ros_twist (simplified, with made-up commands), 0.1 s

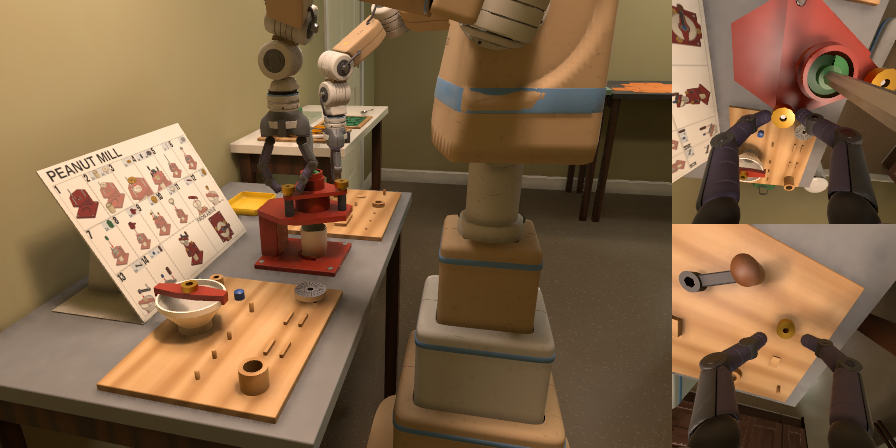R 407 -368 65, 1 0 -100, 35 -94 0, 39, tips 0 -28 146, 0 28 147. L 392 65 181, 0 0 -100, -98 -17 0, 27, tips 0 22 146, 0 -22 147. Base. Camera 65 969 478, 23 -90 -37, -97 -24 -2

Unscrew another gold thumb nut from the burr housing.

right_twist: {linear: {x: 0.000, y: 0.000, z: 0.000}, angular: {x: 0.00, y: 0.00, z: 0.00}}
right_gripper: {position: 0.040}
right_thumb: {thumb_x: 0.000, thumb_y: 0.000, thumb_z: 0.000}
right_index: {index_x: 0.000, index_y: 0.000, index_z: 0.000}
left_twist: {linear: {x: 0.000, y: 0.000, z: 0.000}, angular: {x: 0.00, y: 0.00, z: 1.15}}
left_gripper: {position: 0.008}
left_thumb: {thumb_x: 0.000, thumb_y: -0.011, thumb_z: 0.000}
left_index: {index_x: 0.000, index_y: 0.000, index_z: 0.000}
cmd_vel: {linear: {x: 0.000, y: 0.000}, angular: {z: 0.00}}
